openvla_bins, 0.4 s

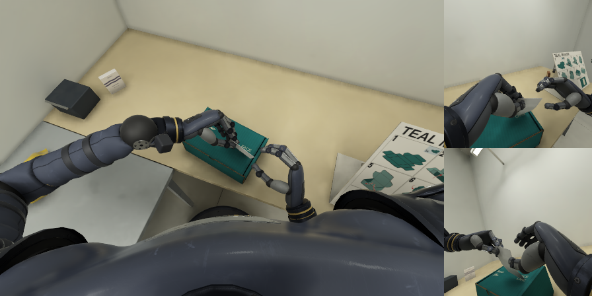R 100 28 467, -77 -52 38, 40 -85 -34, 35, tips 15 20 124, 21 70 126, 4 70 125, -13 70 122, -28 72 110. L 29 -17 478, 70 50 52, -57 82 -2, 0, tips 17 -39 124, 21 -50 125, 4 -49 125, -13 -47 122, -27 -49 109. Base. Head -7 65. Camera 615, 0 -42 -91

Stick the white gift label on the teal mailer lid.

128 128 128 128 128 128 85 128 130 128 128 128 128 128 128 128 128 128 128 128 128 128 124 119 125 128 128 128 0 127 128 128 128 128 128 128 128 128 128 128 128 128 128 128 128 128 128 128 128
